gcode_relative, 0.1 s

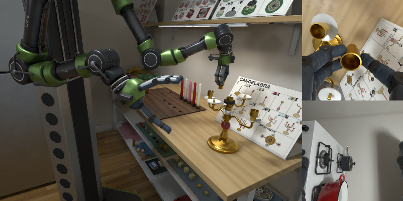R 437 -285 342, 97 -18 -14, 14 -2 99, 126, tips 0 -75 146, 12 74 147, -12 74 147. L 616 249 279, -3 -3 -100, 45 89 -4, 18, tips 0 17 144, 12 -17 146, -12 -18 146. Base. Camera 504 -754 535, -23 90 -36, 97 25 0

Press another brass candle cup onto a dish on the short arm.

T1 G91 G1 X-0.1 Y-0.3 Z0.0
T2 G91 G1 X16.6 Y-16.2 Z7.3 A-0.1 B0.1 C-1.3 S2.5
